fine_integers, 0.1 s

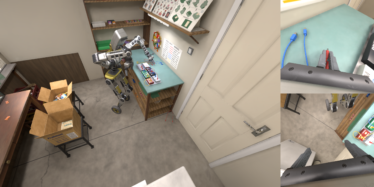R 371 -282 1192, 0 0 -100, 0 100 0, 110. L 420 543 847, 75 -19 -63, -24 -97 0, 10. Base. Camera 834 -1120 1882, -25 63 -73, 92 39 2
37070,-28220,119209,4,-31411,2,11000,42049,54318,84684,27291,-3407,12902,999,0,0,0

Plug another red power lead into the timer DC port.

37041,-28256,119221,3,-31417,-7,11000,41636,55342,90307,27102,-2320,14173,0,-1,-10,-4
